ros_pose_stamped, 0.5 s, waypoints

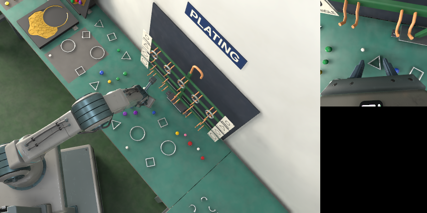R 297 -526 26, 25 -24 -94, -69 -72 0, 55. Base. Camera -181 -359 1485, 28 -15 -95, -21 -97 9
pose: {position: {x: 0.2971, y: -0.5260, z: 0.0265}, orientation: {x: 0.913, y: -0.369, z: 0.161, w: 0.064}}
gripper: {position: 0.0547}
base: {forward: 0.0000, left: 0.0000, turn_left: 0.000}

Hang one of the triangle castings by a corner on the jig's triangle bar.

pose: {position: {x: 0.2967, y: -0.5258, z: 0.0159}, orientation: {x: 0.913, y: -0.369, z: 0.161, w: 0.064}}
base: {forward: -0.0005, left: 0.0000, turn_left: 0.000}
